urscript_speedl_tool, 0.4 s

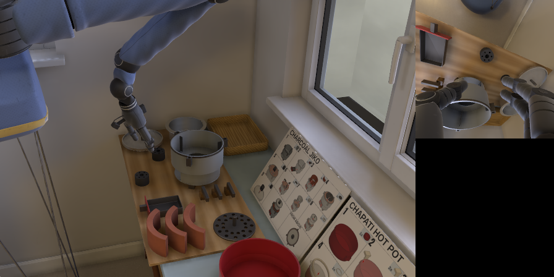R -230 873 1502, 19 94 29, -57 -13 81, 70, tips 0 -47 177, 15 45 178, -15 45 178. Camera 1847, 0 50 87, 100 -1 0

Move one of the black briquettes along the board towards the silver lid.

speedl(in_tool([0.110, 0.033, 0.186, 0.31, -0.12, 0.52]), a=5)
rq_move(137)
set_thumb([0.000, 0.000, 0.000])
set_index([0.000, 0.000, 0.000])
set_middle([0.000, 0.000, 0.000])
